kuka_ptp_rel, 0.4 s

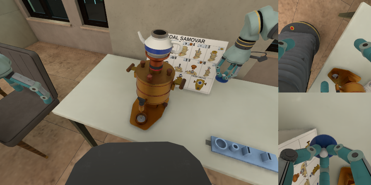R joints 103 51 -102 72 -118 110 39, 563 -419 181, 1 0 -100, -58 82 -1, 10, tips 0 -16 146, 11 6 146, -10 5 146. L joints 125 67 -91 129 -108 133 52, 315 311 309, 0 0 -100, 81 58 0, 118, tips 0 67 147, 58 -34 147, -58 -33 147. Torso joints 256. Base. Camera 104 -2 570, 67 -1 -74, -2 -100 0

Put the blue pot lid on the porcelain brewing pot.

R: PTP_REL {A1 6.97, A2 -5.33, A3 0.34, A4 3.13, A5 0.11, A6 7.91, A7 4.80}
R: GRIP(0.0)
L: GRIP(118.9)
